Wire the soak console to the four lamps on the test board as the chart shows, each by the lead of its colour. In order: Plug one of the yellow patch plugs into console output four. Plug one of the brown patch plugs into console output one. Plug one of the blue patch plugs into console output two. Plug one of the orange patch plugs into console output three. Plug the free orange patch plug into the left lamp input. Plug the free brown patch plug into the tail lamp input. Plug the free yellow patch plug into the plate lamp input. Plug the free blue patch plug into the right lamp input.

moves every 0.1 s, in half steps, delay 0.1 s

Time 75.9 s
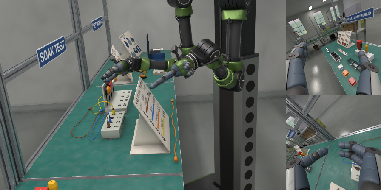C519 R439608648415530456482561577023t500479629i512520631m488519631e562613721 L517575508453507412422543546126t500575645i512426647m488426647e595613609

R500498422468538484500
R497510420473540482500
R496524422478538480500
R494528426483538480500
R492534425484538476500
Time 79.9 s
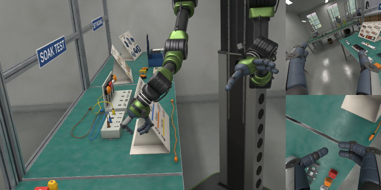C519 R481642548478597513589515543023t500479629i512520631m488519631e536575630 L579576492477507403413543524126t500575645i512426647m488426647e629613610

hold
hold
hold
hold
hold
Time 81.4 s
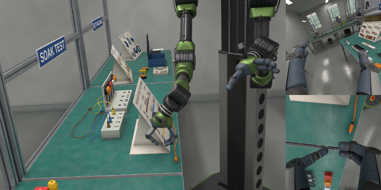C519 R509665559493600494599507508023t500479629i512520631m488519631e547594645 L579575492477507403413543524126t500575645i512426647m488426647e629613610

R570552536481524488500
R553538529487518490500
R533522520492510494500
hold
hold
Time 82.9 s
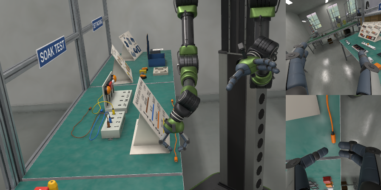C519 R521678565499599483600500492023t500479629i512520631m488519631e552602656 L579576492477507403413543524126t500575645i512426647m488426647e629613610

R502546510
R502544505498500499500
R501536503
R501526503
R501516503
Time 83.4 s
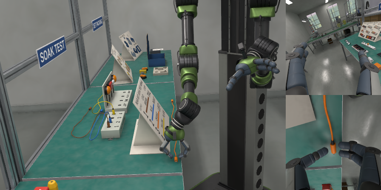C519 R522687566499598483600500492023t500479629i512520631m488519631e552600654 L579576492477507403413543524126t500575645i512426647m488426647e629613610

hold
hold
hold
hold
Rt500504501i500496501m500495500
R500502504
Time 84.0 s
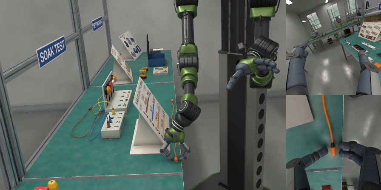C519 R522688566499598483600500492023t500479629i512519630m488519631e552600654 L579575492477507403413543524126t500575645i512426647m488426647e629613610

Rt500504501i500496501m500495500
Rt500505500i500495500m500495500
Rt500505500i500495500m500495500
Rt500505500i500495500m500495500
Rt500501500i500500501m500499500
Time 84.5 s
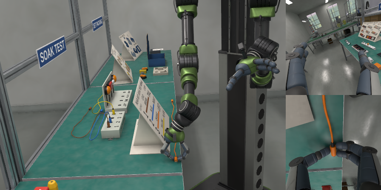C519 R522688566499598482600500492010t500486630i512513630m488512631e552600654 L579575492477507403413543524126t500575645i512426647m488426647e629613610

Rt500508495i500495497m500494496
Rt500515488i500489493m500488492
Rt500520484i500485490m500484489
R500496504t500518486i500485491m500485490
R500488504t500517489m500484491
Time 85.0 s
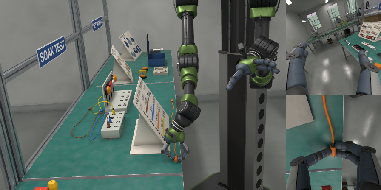C519 R522688566499598483600500492005t500489626i512512629m488511630e552600654 L579576492477507403413543524126t500575645i512426647m488426647e629613610

R498476506t500514491i500485492m500485491
R498462506t500511495i500488494m500488493
R497454507t500510495
R500450506
R500460506502500501500i500488493
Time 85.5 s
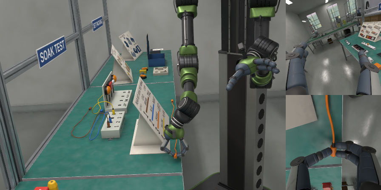C519 R521683567499598482600500492006t500489627i512513630m488511630e552602657 L579575492477507403413543524126t500575645i512426647m488426647e629613610

R500474504
hold
hold
hold
R507472499501498498500
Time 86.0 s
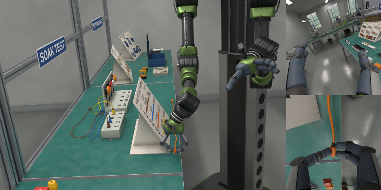C519 R521678567499599483600500492006t500489627i512513630m488511630e553603659 L579576492477507403413543524126t500575645i512426647m488426647e629613610

R518444494501494498500
R531402489500490496500
R542374487500486494500
R549354486501484492500i500487492m500488492
R550346489502482490500t500513493i500485491m500486491
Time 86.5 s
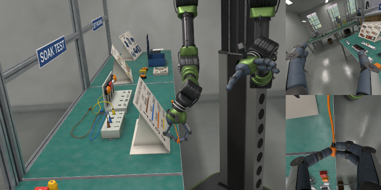C519 R528659565503599484600497499006t500489627i512513630m488511630e554604660 L579575492477507403413543524126t500575645i512426647m488426647e629613610

R550344491500480489500t500515491i500484489m500485489
R548346494498480490500t500516490i500483489m500484489
R546354498498480490500
R541366500495482491500m500483489
R534390501497486492500
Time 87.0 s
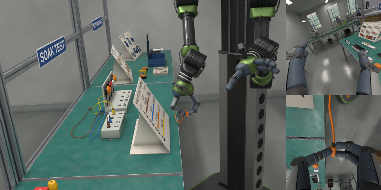C519 R538628563512598483599490513005t500489627i512512630m488511630e555602656 L579575492477507403413543524126t500575645i512426647m488426647e629613610

R527418503498488495500
R516450503
Rt500512494i500485490m500486490
Rt500510496i500487492m500488492
hold
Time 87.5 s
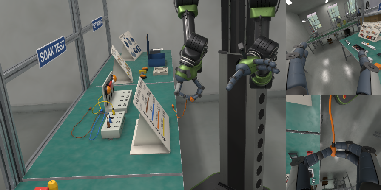C519 R541617563515597483598488519006t500489627i512512630m488511630e556600653 L579576492477507403413543524126t500575645i512426647m488426647e629613610

hold
hold
B500494500
B499484500
B498472500
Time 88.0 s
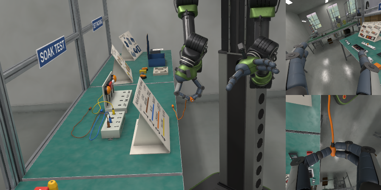C519 R541617564515598484598488519006t500488629i512511630m488511630e555600653 L579576493477507403413543524126t500575645i512426647m488426647e628613610

B498462500
B497452500
B497445500
R500498504498500499500 B496439500
B496435501
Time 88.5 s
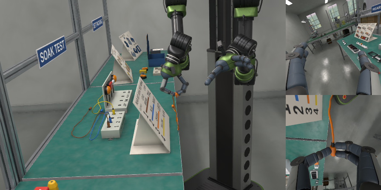C519 R523617586515597483598488519006t500488629i512511630m488511630e538600676 L561575515477507403413543524126t500575645i512426647m488426647e611613633

B496432501
B496433500
B496435500
B496439500
B497444500
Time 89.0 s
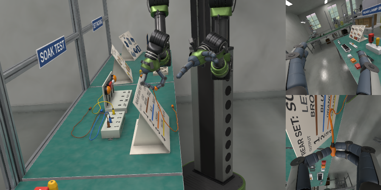C519 R502617614515597483597488519006t500488629i512511630m488511630e517600704 L540575543477507403413543524126t500575645i512426647m488426647e590613660

R503500499 B497452500
B498461500
B498471500
B499482500
hold
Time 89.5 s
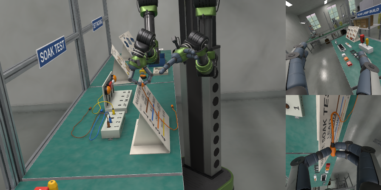C519 R490617630516597482597488519006t500488629i512511630m488511630e505600719 L528575559477507403413543524126t500575645i512426647m488426647e578613675

R506500496502500501500
R506500496
hold
hold
hold
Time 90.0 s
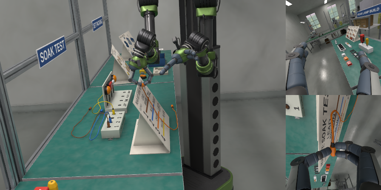C519 R491617628515597483597488519006t500488629i512511630m488511630e505600718 L529576557477507403413543524126t500575645i512426647m488426647e578613675

R503498525501496503500
R513500542502492505500
R524500571505484509500
R531500596506480511500
R536500621506474516500
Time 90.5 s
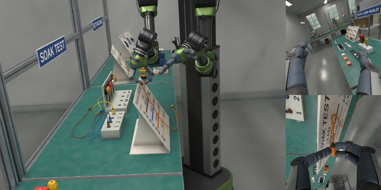C519 R493617636513598486597491524006t500488629i512511630m488511630e506602723 L528576558477507403413543524126t500575645i512426647m488426647e578613676

R538502637508472516500t500514491i500487491m500486490
R538502651511470520500t500516490i500486490m500485489
R538502657515468521500t500518488i500484489m500483488
R533504664519466523500t500517489
R523508666521466526500
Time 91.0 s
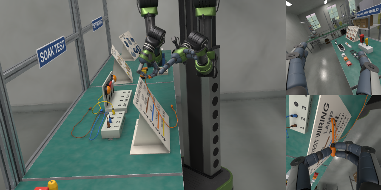C519 R501618669500600495589503546006t500488628i512511630m488511630e510612750 L528575558477507403413543524126t500575645i512426647m488426647e578613675

R507512668525470528500
R487518664529472529500
R461524649532476533500
R439530630533478536500
R410538605530478543500
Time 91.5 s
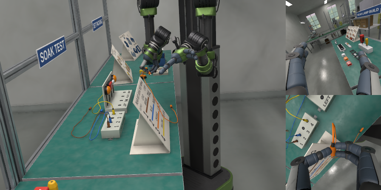C519 R497622702477596512576510564006t500488628i512511630m488511630e506613779 L528575558477507403413543524126t500575645i512426647m488426647e578613675

R389542583527476550500t500513492i500487491m500485489
R374546558520472556500t500511495i500489493m500487491
R370544536514470560500t500513493i500487492m500486490
R375542514511466561500t500515491i500486491m500484489
R381540500509464560500t500517488i500484489m500483487
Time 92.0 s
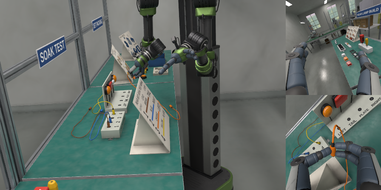C519 R473630713443580518558524578006t500488629i512511630m488511630e504608799 L528575558477507403413543524126t500575645i512426647m488426647e578613675

R390538484508462558500
R397538472510460554500t500517489
R405540453515458552500
R412544437519458552500
R422552413527458548500
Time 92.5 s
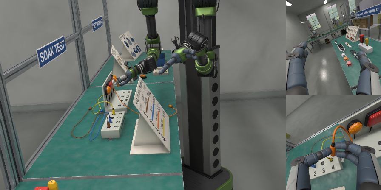C519 R449637708413550503522533592006t500488628i512511630m488511630e513605808 L528575558477507403413543524126t500575645i512426647m488426647e578613675

R434562394533458544500
R451574384537462535500
R469582387538466529500
R487586401536474522500
R501586420534480517500
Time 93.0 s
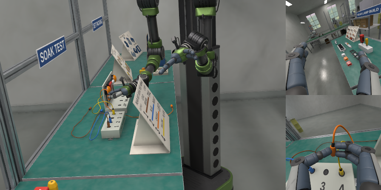C519 R437653684404523486488508599006t500488628i512511630m488511630e515612786 L528576558477507403413543524126t500575645i512426647m488426647e578613675

R511578444528484512500
R514566462523488507500t500519486i500485491m500484490
R512550477516492504500
R510538487512496503500
R508524492506498500500
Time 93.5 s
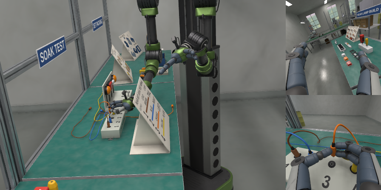C519 R439665675403518482480490597005t500490627i512512630m488511631e511613776 L529575558477507403413543524126t500575645i512426647m488426647e578613675

hold
hold
hold
hold
R500504504
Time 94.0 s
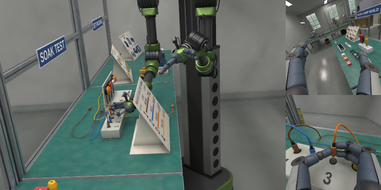C519 R440667674404519482479487597004t500490626i512513630m488511631e510614775 L529576558477507403413543524126t500575645i512426647m488426647e578613675

hold
Rt500516488
Rt500513492i500486493m500486492
Rt500511493i500488493m500488493
hold
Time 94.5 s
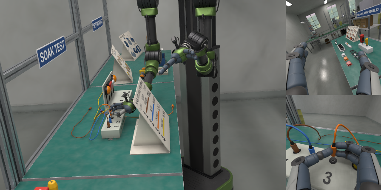C519 R440667674404519482479489597005t500490627i512513631m488511631e510614775 L528575558477507403413543524126t500575645i512426647m488426647e578613675

hold
R502502501502500501500
R506504500504500502500
R506506500
R504506500
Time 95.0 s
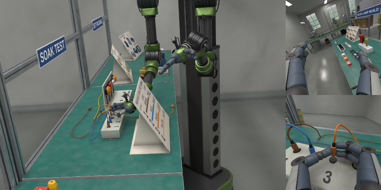C519 R440668674403519482479488597005t500490627i512513631m488511631e510614775 L528575558477507403413543524126t500575645i512426647m488426647e578613675

R502508501
R502510501
R501514503
R501516503
R501518503
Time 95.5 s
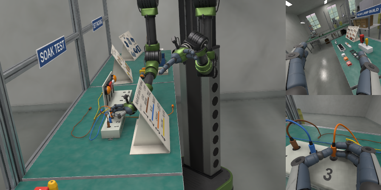C519 R440670674403519482480487597005t500490627i512513631m488511631e510614774 L528575558477507403413543524126t500575645i512426647m488426647e578613675

R501518503t500514491i500486492m500486492
R501518503t500515489i500484490m500485490
R503518503t500517488i500482489m500483490
R501516503
hold
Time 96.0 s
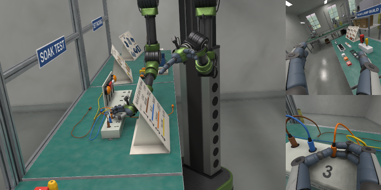C519 R441672674403518482480487597005t500491626i512513631m488511631e509614772 L529575558477507403413543524126t500575645i512426647m488426647e578613675

Rm500483489
hold
hold
R499502502
R497494501
R497492501
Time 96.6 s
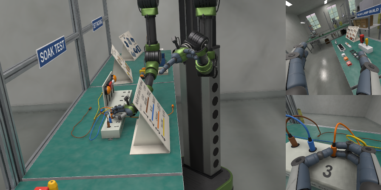C519 R441672674403518482480487597004t500491626i512513631m488511631e509614772 L529575558477507403413543524126t500575645i512426647m488426647e578613675

hold
hold
hold
R501502503
R502510501500500500500
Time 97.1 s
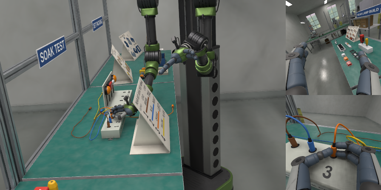C519 R441672674403519482479487597004t500491626i512513631m488511631e510614773 L528575558477507403413543524126t500575645i512426647m488426647e578613675

hold
hold
R499504502
R499500502
hold
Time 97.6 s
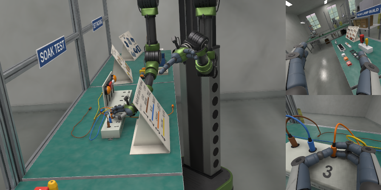C519 R441672674403519482479487597004t500491626i512513631m488511631e510614772 L529575558477507403413543524126t500575645i512426647m488426647e578613675

hold
R499500502
L501498503
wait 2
Rt500508495i500491495m500491495
Rt500499500i500499500m500499500
Rt500499500i500501500m500501500
Rt500498500i500502500m500503500
Rt500497500i500503500m500504500
Rt500493501i500505500m500508500
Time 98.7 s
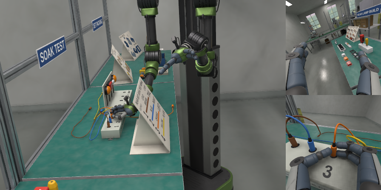C519 R441672674403519482479487597009t500488627i512515631m488514631e510614772 L528575558477507403413543524126t500575645i512426647m488426647e578613675

Rt500491502i500505499m500507499
Rt500494502m500507499
Ri500501500
hold
Rt500500501m500505501
